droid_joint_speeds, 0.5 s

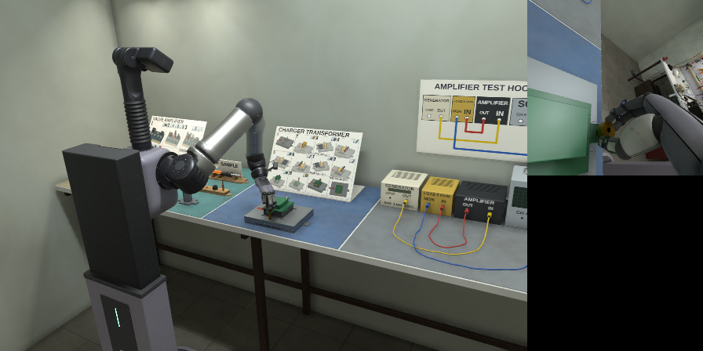R joints 130 21 19 104 -56 -75 170, 411 -231 83, -1 1 -100, -62 -79 0, 17, tips 11 24 104, 20 53 104, 4 52 104, -9 36 47. Torso joints 752. Base. Camera -867 -1020 766, 79 50 -35, 51 -86 -6

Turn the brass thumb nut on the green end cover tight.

[0.13, -0.59, -0.48, 0.05, 0.55, 0.40, -0.48, 0.71, -0.013, -0.062, 0.022, 0.004, 0.028, 0.006, 0.000, 0.027, 0.009, 0.000, 0.000, 0.000, 0.000, 0.000, 0.000, 0.000]
